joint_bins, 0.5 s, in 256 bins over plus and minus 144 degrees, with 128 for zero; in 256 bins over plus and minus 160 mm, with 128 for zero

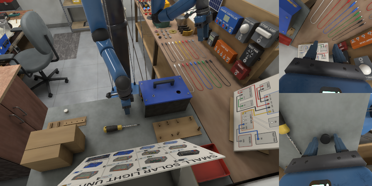R joints 9 4 74 0 -78 -75, 438 -271 22, 0 0 -100, -91 41 0, 52. L joints 10 -1 131 0 -109 0, 455 282 316, 37 7 -93, -17 99 0, 50. Torso joints 845. Base. Camera 871 -472 726, -53 37 -76, 58 82 -1

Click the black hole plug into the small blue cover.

128 128 128 128 128 128 61 128 128 128 128 128 128 135 128 128 128 128
